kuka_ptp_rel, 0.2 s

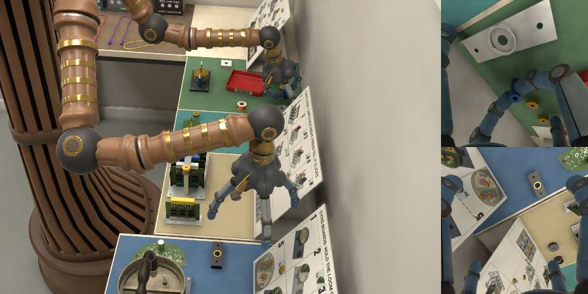R joints 102 53 -81 105 55 -106 -95, 445 -680 1013, 0 0 -100, 0 100 0, 195, tips 0 -110 179, 109 0 179, 0 109 179, -109 0 179. L joints -26 25 7 73 -11 -78 25, 779 21 827, 35 3 -94, -93 -10 -35, 9, tips 0 14 162, 117 0 176, 0 -14 161, -116 0 177. Torso joints 493. Base. Camera 143 -1465 1973, 19 72 -67, 98 -21 5

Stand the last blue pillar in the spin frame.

L: PTP_REL {A1 0.01, A2 -0.08, A3 -0.16, A4 3.73, A5 0.28, A6 -3.61, A7 -1.09}
L: GRIP(0.0)
